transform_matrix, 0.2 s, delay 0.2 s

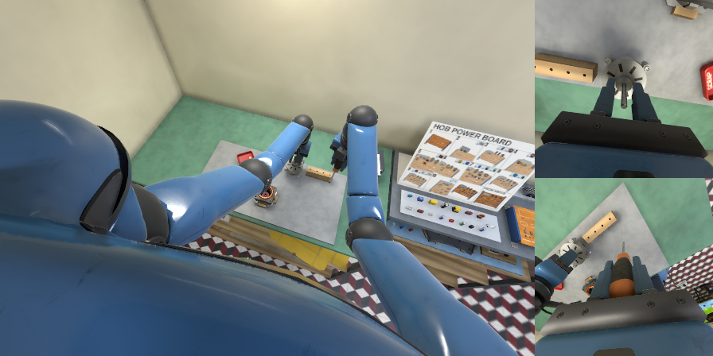R 600 -20 241, -1 0 -100, -34 -94 0, 30. L 643 151 101, 0 0 -100, -11 99 0, 30. Base. Head 25 60. Camera 91 28 912, 45 21 -87, 43 -90 0
right matrix: 0.942 -0.336 -0.006 0.600 -0.336 -0.942 -0.002 -0.020 -0.005 0.004 -1.000 0.241; gripper: 0.030
left matrix: -0.994 -0.109 0.002 0.643 -0.109 0.994 0.002 0.151 -0.003 0.001 -1.000 0.101; gripper: 0.030
base: 0.000 0.000 0.000
head: 0.441 1.053

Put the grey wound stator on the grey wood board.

right gripper: 0.024
left matrix: -0.994 -0.109 0.002 0.642 -0.109 0.994 0.002 0.151 -0.002 0.001 -1.000 0.146; gripper: 0.070
head: 0.438 1.053
